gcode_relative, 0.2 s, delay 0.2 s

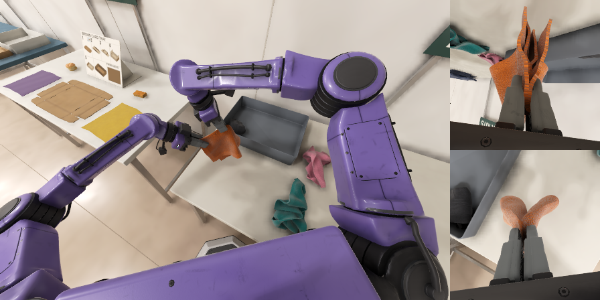R 502 -82 1091, -1 -42 -91, -100 1 0, 7. L 502 -8 1019, 0 -80 -60, 100 -1 0, 10. Base. Head -11 54. Camera 122 -14 1489, 57 -12 -81, -20 -98 0

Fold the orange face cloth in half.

T1 G91 G1 X4.1 Y5.6 Z0.2 A4.6 B-0.4 C-0.1 S6.8
T2 G91 G1 X4.2 Y10.2 Z7.2 A3.7 B-0.3 C0.0 S4.7
